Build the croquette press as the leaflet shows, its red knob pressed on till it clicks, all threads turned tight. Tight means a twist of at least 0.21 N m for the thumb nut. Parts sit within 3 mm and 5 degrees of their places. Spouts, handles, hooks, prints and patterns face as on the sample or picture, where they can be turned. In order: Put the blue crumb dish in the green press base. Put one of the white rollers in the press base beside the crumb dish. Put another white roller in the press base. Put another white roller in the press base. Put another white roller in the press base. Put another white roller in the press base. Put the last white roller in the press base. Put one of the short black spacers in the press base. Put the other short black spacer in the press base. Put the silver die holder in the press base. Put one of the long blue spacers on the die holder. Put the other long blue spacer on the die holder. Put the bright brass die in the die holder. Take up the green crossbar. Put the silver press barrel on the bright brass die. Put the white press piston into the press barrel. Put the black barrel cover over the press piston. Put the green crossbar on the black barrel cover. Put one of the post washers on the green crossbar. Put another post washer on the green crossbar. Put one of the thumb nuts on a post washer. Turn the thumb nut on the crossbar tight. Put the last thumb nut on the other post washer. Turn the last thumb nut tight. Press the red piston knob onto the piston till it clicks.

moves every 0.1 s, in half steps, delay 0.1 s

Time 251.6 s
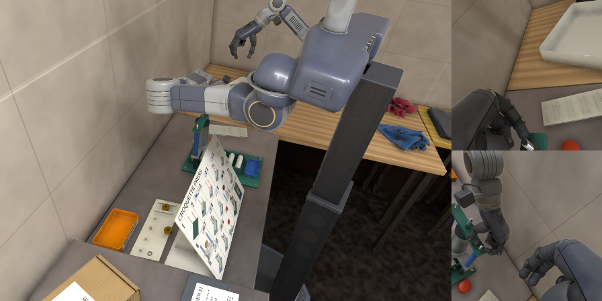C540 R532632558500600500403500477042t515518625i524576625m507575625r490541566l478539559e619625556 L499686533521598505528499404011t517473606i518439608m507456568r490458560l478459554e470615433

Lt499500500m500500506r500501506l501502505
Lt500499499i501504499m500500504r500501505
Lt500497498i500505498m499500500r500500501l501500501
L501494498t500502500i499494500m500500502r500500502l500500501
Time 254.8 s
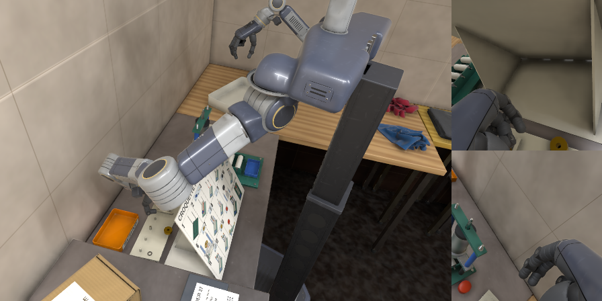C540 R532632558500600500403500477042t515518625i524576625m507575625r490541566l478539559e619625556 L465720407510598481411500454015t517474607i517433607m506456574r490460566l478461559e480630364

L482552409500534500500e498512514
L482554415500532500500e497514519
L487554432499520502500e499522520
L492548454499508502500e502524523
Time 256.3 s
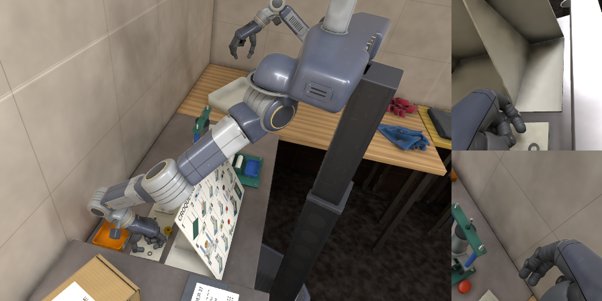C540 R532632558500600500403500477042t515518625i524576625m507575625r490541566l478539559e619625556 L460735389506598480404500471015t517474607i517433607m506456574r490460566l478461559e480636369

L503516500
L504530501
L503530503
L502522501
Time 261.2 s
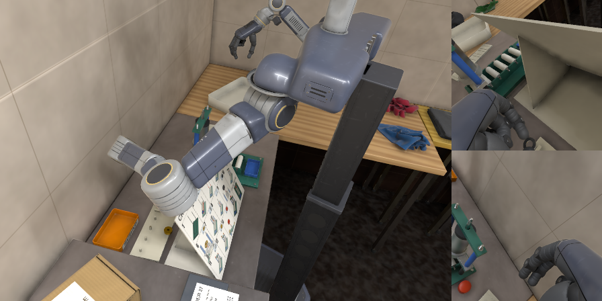C540 R532632558500600500403500477042t515518625i524576625m507575625r490541566l478539559e619625556 L473697435517598488447499415004t518467606i518441608m507455564r490457556l478458551e483625357

L528450586500462500500e487490510
L529452587501462498500t500498498i501505497e479486519
L528456588501464498500t499499499i501504498e475486524
L527456590502464501500t499500499m500500501r500500501l501501501e470484532
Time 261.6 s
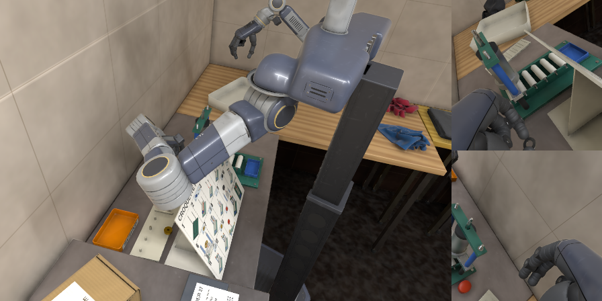C540 R532632558500600500403500477042t515518625i524576625m507575625r490541566l478539559e619625556 L479688453520598493469499405004t518467606i518441608m507455563r490457556l478458551e479622360

L527456590502464501500m500501502r500501501e464476540
L528458588501462498500t500499499e459470552
L526458590500462500500t500497498i501504497
L528460591500462500500i501505497m500499499r499499499
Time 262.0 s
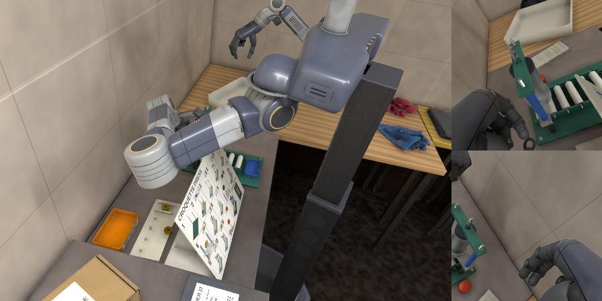C540 R532632558500600500403500477042t515518625i524576625m507575625r490541566l478539559e619625556 L484679474521598498497499400004t518468606i519442608m507456565r490458557l479459552e470615372

L528468594501462498500t500498498i501504497
L525480591501464498500t500498498i501505497l500499499
L522506570501470498500
L514528543502476501500m500500499
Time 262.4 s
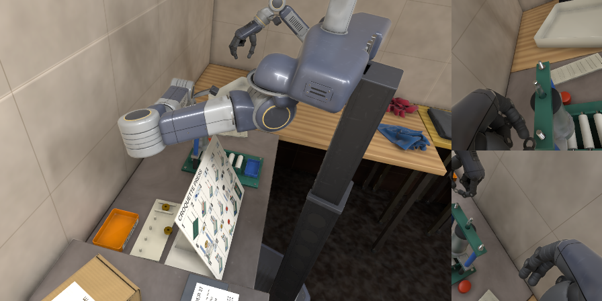C540 R532632559500600500403500477042t515518625i524576625m507575625r490541566l478539559e619625556 L490677495521598504524499403004t518467606i519441608m507455564r490457556l478458551e464615390

L506524518502486501500t500497498i501506497
L502508501r500500499
L501500496500498500500t499500499i500504498
Li500503498m500501502r500501501l500501501
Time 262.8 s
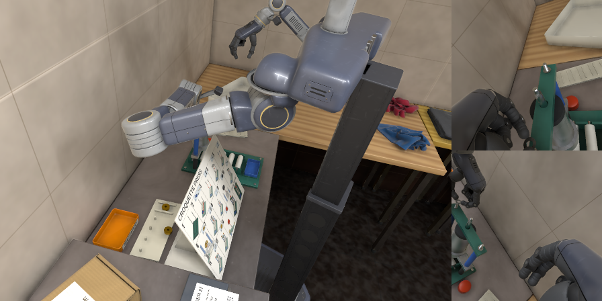C540 R532632558500600500403500477042t515518625i524576625m507575625r490541566l478539559e619625556 L490679496521598505528499404004t518468606i519442608m507455563r490457556l478458551e465619393

Lm500501503r500501502l501501502
L500500497r500501503
Li500502499m500500502l501500502
L500506497e499496502
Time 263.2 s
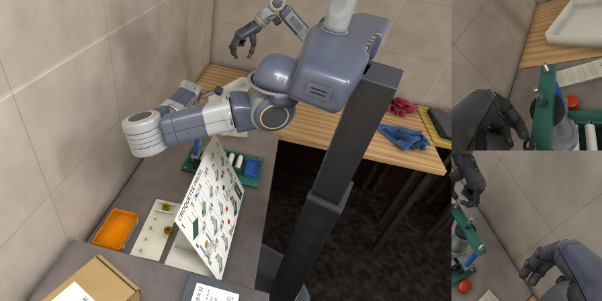C540 R532632559500600500403500477042t515518625i524576625m507575625r490541566l478539559e619625556 L490679496520598505528499404004t517468606i518442607m507456566r490458559l479459553e465619393

L500512497499500502500
L500514497
L501512496
L503508497
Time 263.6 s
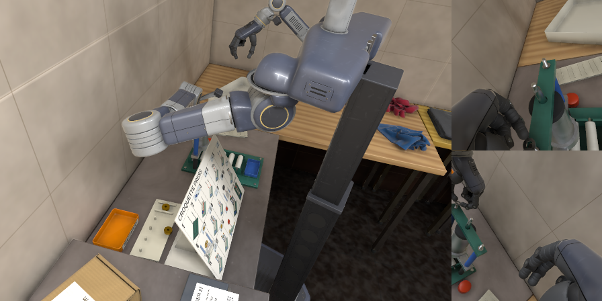C540 R532632558500600500403500477042t515518625i524576625m507575625r490541566l478539559e619625556 L490682496520598505528499404004t517468606i518442607m507456566r490458559l479459554e465619393

L503508497
Lt500498499i500503499
hold
hold
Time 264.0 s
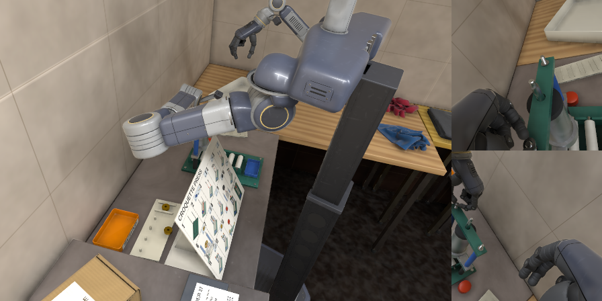C540 R532632558500600500403500477042t515518625i524576625m507575625r490541566l478539559e619625556 L490683496520598505528499404003t517467606i518442608m507456566r490458559l479459554e465620393

hold
hold
hold
hold
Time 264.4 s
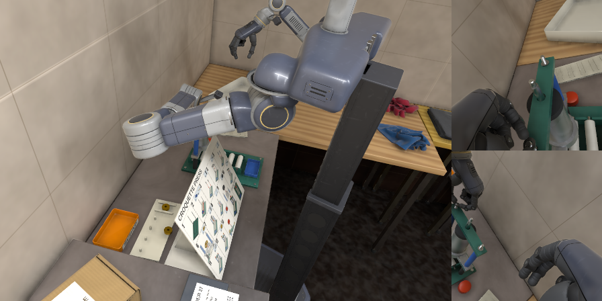C540 R532632558500600500403500477042t515518625i524576625m507575625r490541566l478539559e619625556 L490683496520598505528499404003t517467606i518442608m507456566r490458559l479459554e465620393

L501498496
hold
hold
L501500498
hold
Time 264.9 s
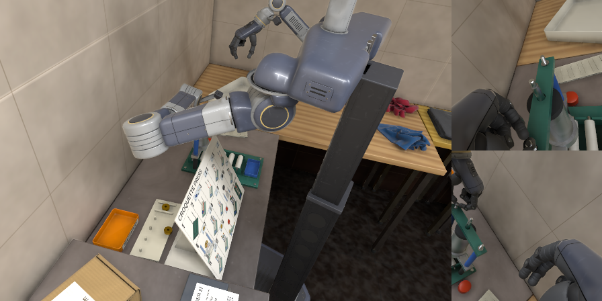C540 R532632558500600500403500477042t515518625i524576625m507575625r490541566l478539559e619625556 L490683496520598505528499404003t517467606i518442608m507456567r490458559l479459554e465620393

L501504498
L500508497
L501510496503500500500
L503510497
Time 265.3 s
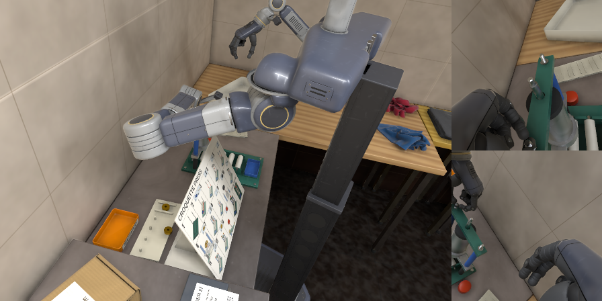C540 R532632558500600500403500477042t515518625i524576625m507575625r490541566l478539559e619625556 L490685496520598506528500404003t517467606i518442608m507456567r490458559l479459554e465621392

L503510497
L501510498
L501506498
hold
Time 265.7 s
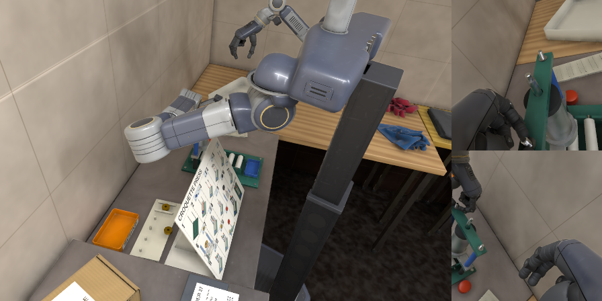C540 R532632558500600500403500477042t515518625i524576625m507575625r490541566l478539559e619625556 L490686496520598506528500404003t517467606i518442608m507456567r490458559l479459554e466623392

hold
Lt500499500i500502500
Lt500501500i500501500
Lt500502500i500498500
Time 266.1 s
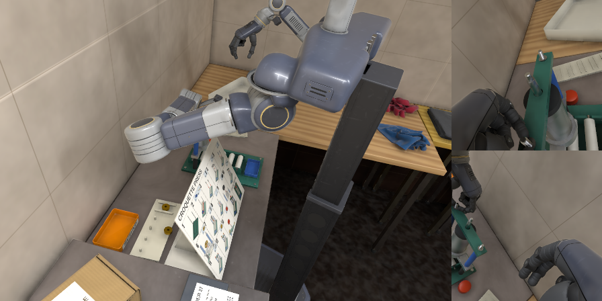C540 R532632558500600500403500477042t515518625i524576625m507575625r490541566l478539559e619625556 L490686496520598506528500404003t517467606i518442608m507456567r490458559l479459554e466623392

Lt500503501i500497500
Lt500501500
hold
hold
L500500497
Li499499500
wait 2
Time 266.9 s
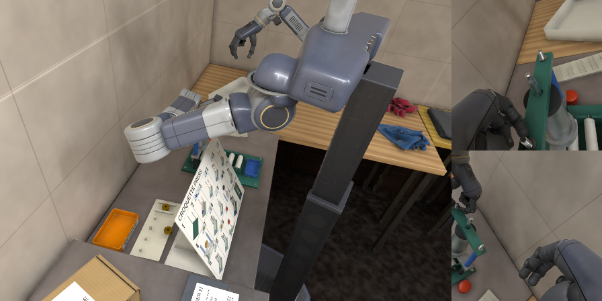C540 R532632558500600500403500477042t515518625i524576625m507575625r490541566l478539559e619625556 L490686496520598506528500404007t517469606i518439608m507456567r490458559l479459554e466623392

hold
L503500503
L505500507
L506500505
hold
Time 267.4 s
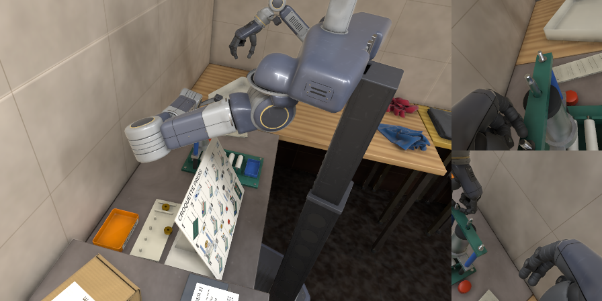C540 R532632558500600500403500477042t515518625i524576625m507575625r490541566l478539559e619625556 L491686496520598506528500404007t517470606i518439608m507456567r490458559l479459554e466623394

L500500497
L496500492
L499500492
hold
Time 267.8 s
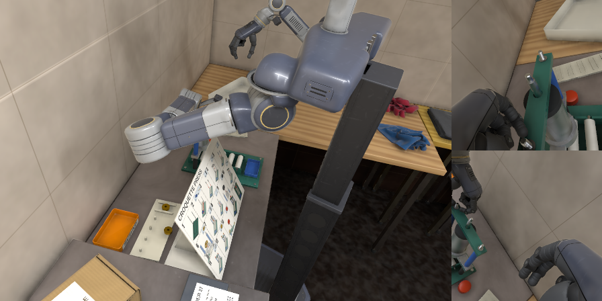C540 R532632559500600500403500477042t515518625i524576625m507575625r490541566l478539559e619625556 L490686496520598506528500404007t517469606i518438608m507456567r490458559l479459554e466623392

hold
hold
hold
L500484497t500503500i500495500m500500501r500500501l500500501
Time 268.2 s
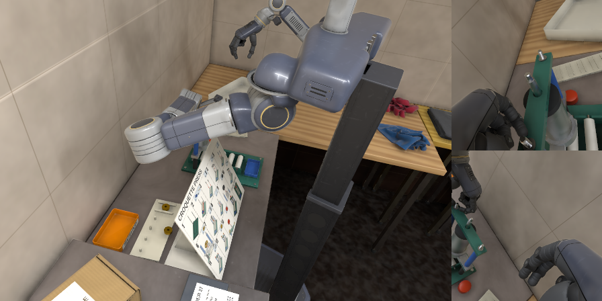C540 R532632558500600500403500477042t515518625i524576625m507575625r490541566l478539559e619625556 L490686496520598506528500404007t517469606i518438608m507456567r490458559l479459554e466623392

L500468497t500504500i499494499m500501504r500500502l500501502e492476501
L501462498i500496499m500501505r500500503l500501504e490472502
L504466498i500499500m500500505r500500503l501502503
L501478498l501501503
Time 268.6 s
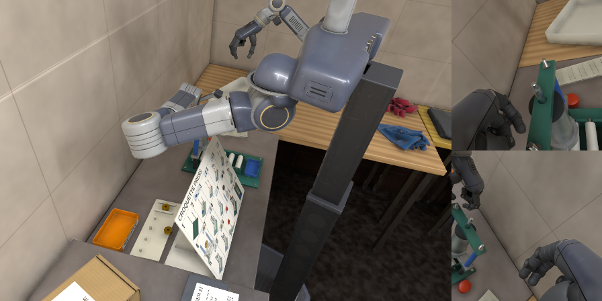C540 R532632558500600500403500477042t515518625i524576625m507575625r490541566l478539559e619625556 L490679496520598506528500404013t517473606i518433607m507457572r490458563l478461557e465618392

Lm500500502r500500502
hold
Ll500500501
Lr500501501
Lt500502504i499496506m499500504
Lt501512514i500484515m498495523
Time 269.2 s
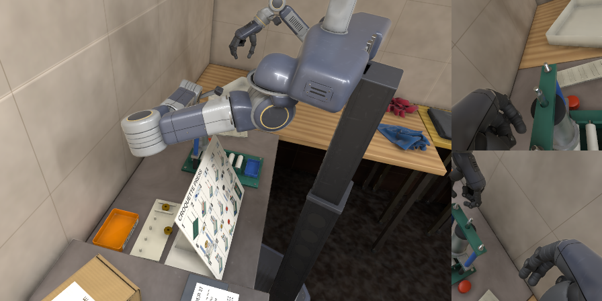C540 R532632558500600500403500477042t515518625i524576625m507575625r490541566l478539559e619625556 L490678496520598506528500404014t517474607i517432609m506457575r490459565l479461560e464618392

Lt500527517i501470516m498471544
Lt500532511i505469508m501448543r500500501
Lt499525503i503485502m502448525
Lt498512499i504493499m501465506
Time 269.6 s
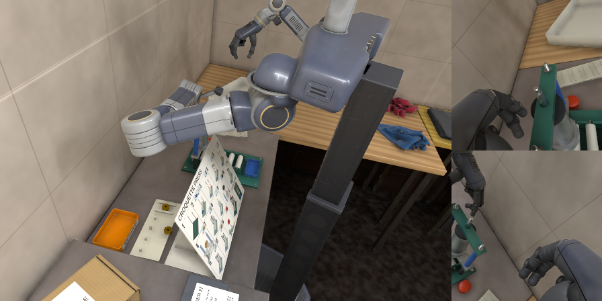C540 R532632558500600500403500477042t515518625i524576625m507575625r490541566l478539559e619625556 L490678496520598506528500404093t517509624i521396625m506404626r490459566l479461560e464618392

Lt498506499m500484500
hold
Li501499500
Lm500499500
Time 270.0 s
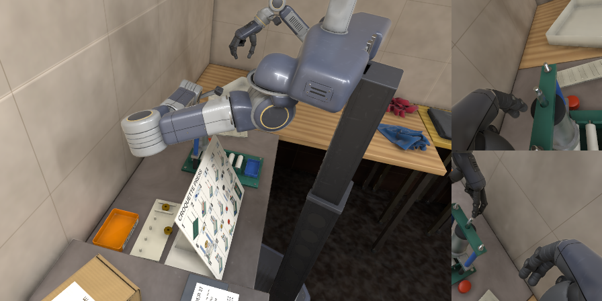C540 R532632558500600500403500477042t515518625i524576625m507575625r490541566l478539559e619625556 L490678496520598506528500404096t515513623i523394624m506394625r490459566l479461560e464618392

hold
Lt500497501m500501500
R504484501 L500484484t499488501i500509501m500510500
R509464511e501472511 L495462465502504501500i500512501m500512500
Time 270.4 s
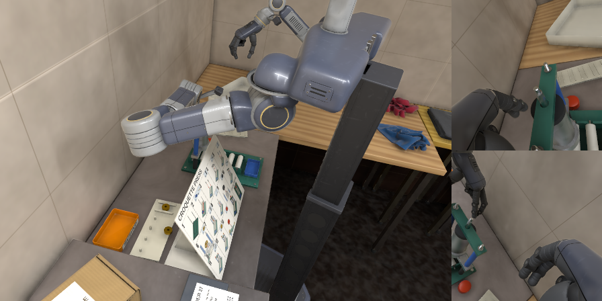C540 R533630559500600500403500477042t515518625i524576625m507575625r490541566l478539559e619624557 L490676494520598506528500404089t515505624i523401626m506400625r490459566l479461560e464617391

R521458531e508468509 L488462440500514503500t500487500i500513500m500512500
R536466551e510476503 L478480414499524504500t500488500i500511500m500512500
R544486563e515490497 L471502403499532507500t500487500i500512500m500512500
R547512565e518504491 L470522402499536507500t500487500i500512500m500512500
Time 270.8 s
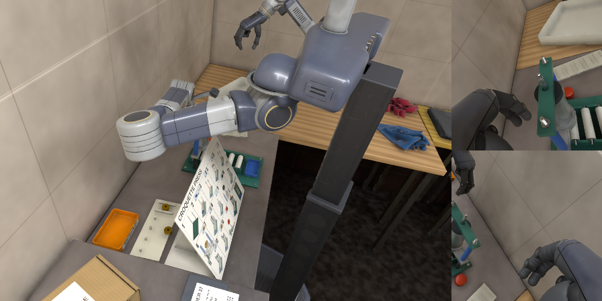C540 R539625569500600500403500477042t515518625i524576625m507575625r490541566l478539559e622619557 L485673478517599503512501401062t515491624i523415626m506414625r490459566l479461560e467608374

R536530551 L473528402499536507500t500499500i501500500m500501500
R521540531 L477524400499536507500t500495500i500501500m500502500r500500499l500500499
R510532513 L481520398501536506500t500498500i500505500m500505500r500501500l501500500
L482518397501536506500t500496500i500505500m500505500
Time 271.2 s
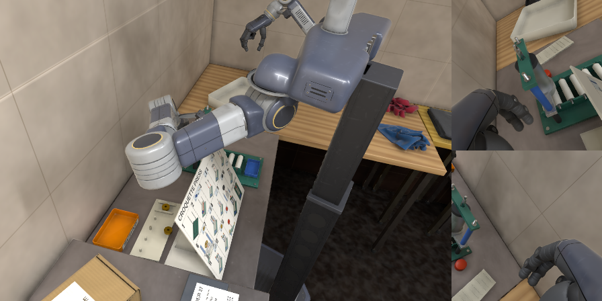C540 R544632578500600500403500477042t515518625i524576625m507575625r490541566l478539559e624623555 L480678456512599499486501401049t515484624i524420626m506420625r490460566l479461559e479612356

L485516393501538508500t500501500i500501500m500501500e556514445
L485516393501538508500t500495500i500502500m500502500r500500499e553506453
R501500498 L485522396502536507500t500498500r500499500e549504460
L487530398502536507500t500497500i500503500e544508469
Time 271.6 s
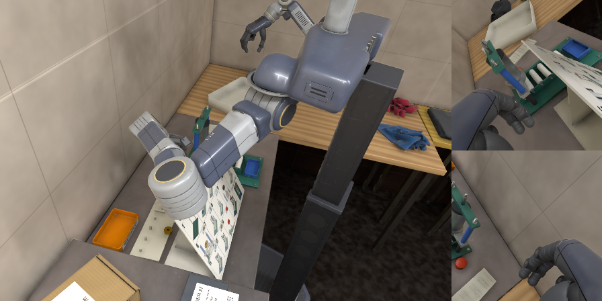C540 R544632578500600500403500477042t515518625i524576625m507575625r490541566l478539559e624623555 L476682433506600498459501409043t515481624i524424626m506424625r490460566l479461560e492614344

L486546408502536507500t500501500i500501500e532512480
L490566421502536507500
L492584438501534506500
L494596454502528504500
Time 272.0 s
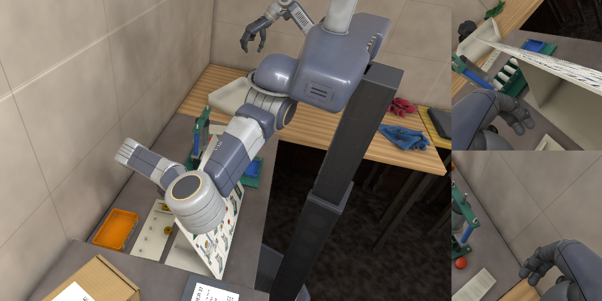C540 R544632578500600500403500477042t515518625i524576625m507575625r490541566l478539559e624623555 L473696416501600500437501422043t515482624i524425626m506424625r490459566l479461560e498619342

L497600469500518503500e496544520
L498602480500508503500e495546525
L499594489e497546526
L501578493
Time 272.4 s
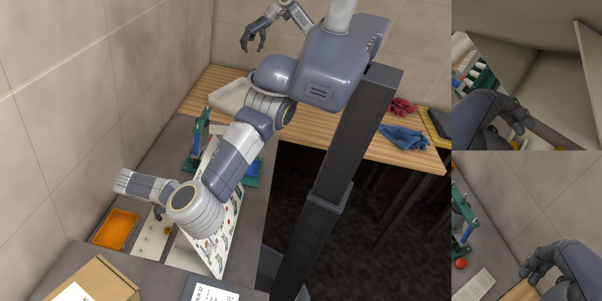C540 R544632578500600500403500477042t515518625i524576625m507575625r490541566l478539559e624623555 L472719411500600500431501428043t515482624i524425626m506424625r490459566l479461560e497630347

L501550496
hold
L501502498
hold
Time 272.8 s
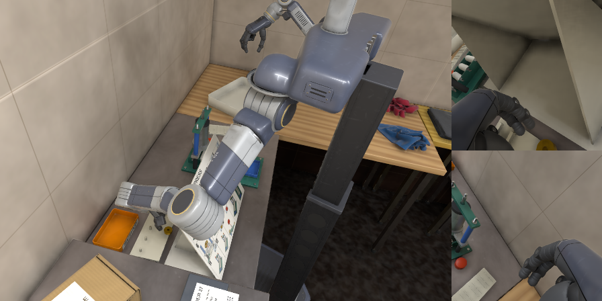C540 R544632578500600500403500477042t515518625i524576625m507575625r490541566l478539559e624623555 L472725410500600500431500428043t515482624i524425626m506424625r490459566l479461560e498634349

hold
L502510501
L502526501
L504536501
L503538500
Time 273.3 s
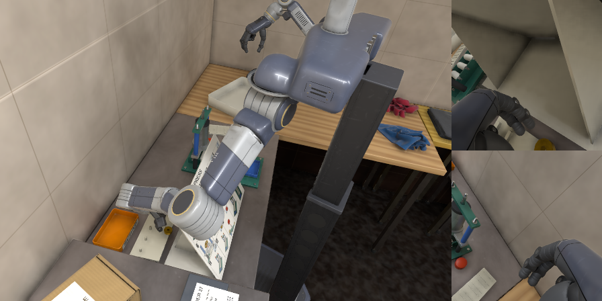C540 R544632578500600500403500477042t515518625i524576625m507575625r490541566l478539559e624623555 L472729411500600500431500428043t515482624i524425626m506424625r490459566l479461560e498637351

L501530498
L501522498
L501512498
L503504500e493498505
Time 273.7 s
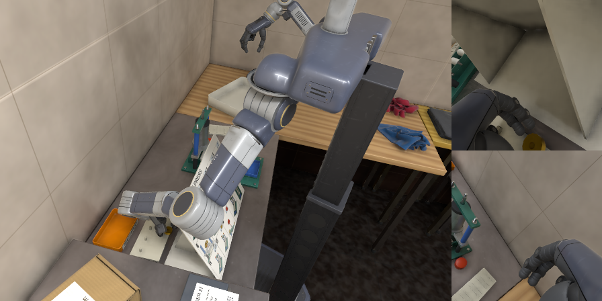C540 R544632578500600500403500477042t515518625i524576625m507575625r490541566l478539559e624623555 L473736411500600500431500428043t515482624i524425626m506424625r490459566l479461560e498640354

hold
hold
Lt500499500i500501500m500501500
Lt500495500i500506500m500505500
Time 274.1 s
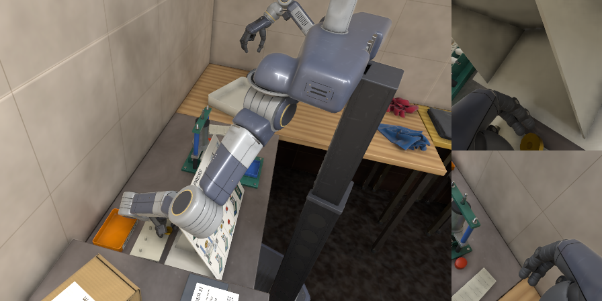C540 R544632578500600500403500477042t515518625i524576625m507575625r490541566l478539559e624623555 L473736411500600500431500428043t515482624i524425626m506424625r490459566l479461560e497639354

hold
Lt500495500i500506500m500505500
Lt500496500i500506500m501505500
Lt500496500i500506500m501505500
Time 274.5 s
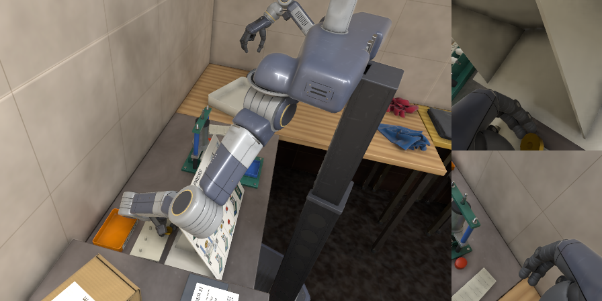C540 R544632578500600500403500477042t515518625i524576625m507575625r490541566l478539559e624623555 L473736411500600500431500428030t515476624i524433626m506431625r490459566l479461560e497639354

Lt500496500i500506500m500505500
Lt500495500m500505500
Lt500500499i500501500m500505500
Lt500495499i499504499m500502499
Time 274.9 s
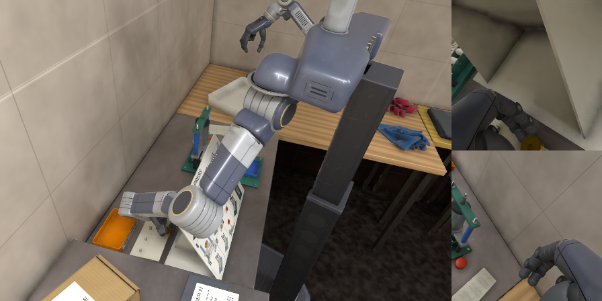C540 R544632578500600500403500477042t515518625i524576625m507575625r490541566l478539559e624623555 L473736411500600500431500428024t515475625i524436626m507436626r490459566l479461560e497639354

Lt501486496i499508497m499505497r500500498l500500498
Lt502481496i499509497m499506497r500500497l500500497
Lt502483496r500500497
L501492498r500500497l501500497
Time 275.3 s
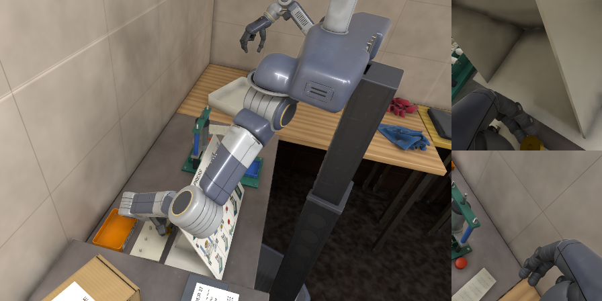C540 R544632578500600500403500477042t515518625i524576625m507575625r490541566l478539559e624623555 L473736411500600500431500428021t515473624i524437626m506437625r490460563l479461557e497639354

L501482498t502484496i498509498r500500497
L501476498t502483495i498509497r500500497l501499498
L501474498i498510497m500507497r500500497l500500498
L501480498l500500498
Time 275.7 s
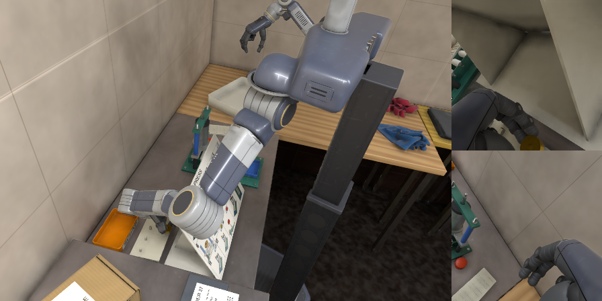C540 R544632578500600500403500477042t515518625i524576625m507575625r490541566l478539559e624623555 L473731411500600500431500428021t515473624i524437626m506436625r490460560l479460554e498637352

Lt502482495i498511497r500499497l500500498
Lt502481494i498511496l500499498
L501498498t502479494i498512496m500509497
Lr499499499l500499499
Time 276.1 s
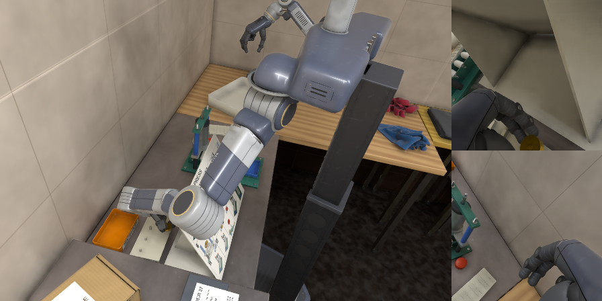C540 R544632578500600500403500477042t515518625i524576625m507575625r490541566l478539559e624623555 L473730411500600500431500428021t515473624i524437626m506437625r490459557l479460552e498637351

L501480508l500499499
L501452524m500509496r500499499
L501432545500496500500e478470495
L502426567500488500500e472468500
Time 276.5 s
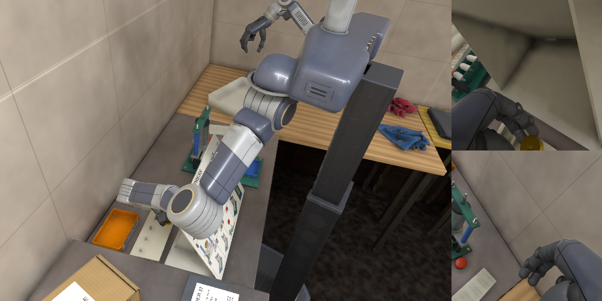C540 R544632578500600500403500477042t515518625i524576625m507575625r490541566l478539559e624623555 L473721416500600500432500427021t515473624i525438626m506437625r490458556l478459551e496633350

L501426579500478500500
L500428584500468500500
L503430583500464500500
L506430583500464500500e471476513
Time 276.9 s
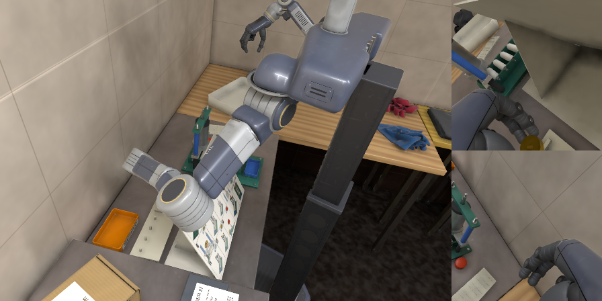C540 R544632578500600500403500477042t515518625i524576625m507575625r490541566l478539559e624623555 L473703437500600499452499412021t515473624i525438626m506437625r490458556l478459551e491628351

L509430583501462498500e465470517
L514430582501462498500e460466524
L517430582500462500500
L523430582500462500500
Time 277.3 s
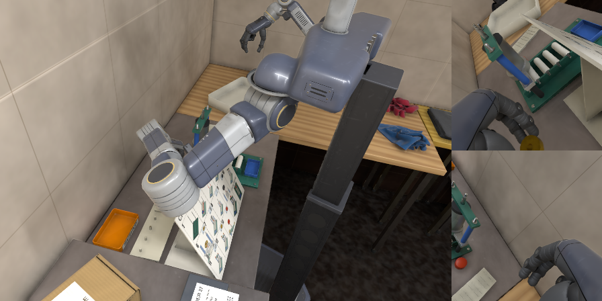C540 R544632578500600500403500477042t515518625i524576625m507575625r490541566l478539559e624623555 L475690454500600499475499403021t515473624i525438626m506437625r490458556l478459551e481620356

L529432581501462498500
L534434581501462498500
L537436580501462498500
L539440582500462500500
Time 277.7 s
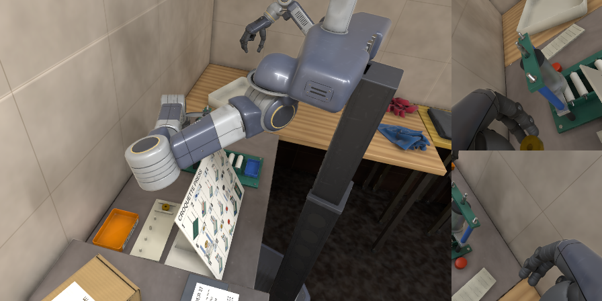C540 R544632578500600500403500477042t515518625i524576625m507575625r490541566l478539559e624623555 L483674474501600499506499400021t515473624i525438626m506437625r490458556l478459551e471616369

L539452587500462500500
L538468592501462498500e470520626
L531496581501472498500e483520608
L522528558e497524573
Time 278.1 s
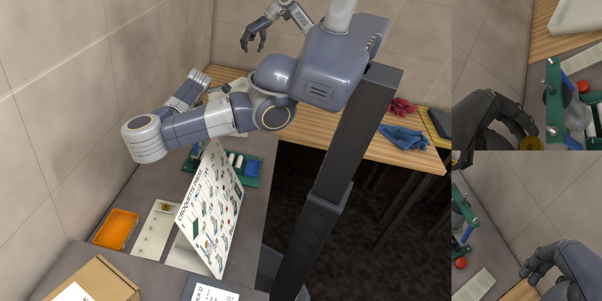C540 R544632578500600500403500477042t515518625i524576625m507575625r490541566l478539559e624623555 L490670493501600499528499404021t515473624i525438626m506437625r490458556l478459551e465620394

L513532529t503478494i497513496r499499500l500499500
L505516507
hold
hold
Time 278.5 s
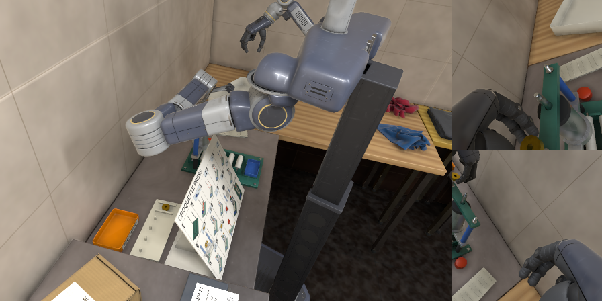C540 R544632578500600500403500477042t515518625i524576625m507575625r490541566l478539559e624623555 L491673496501600500528499404021t515473625i524437626m506437625r490457556l478458551e465622398

hold
R501500498
hold
L501502496
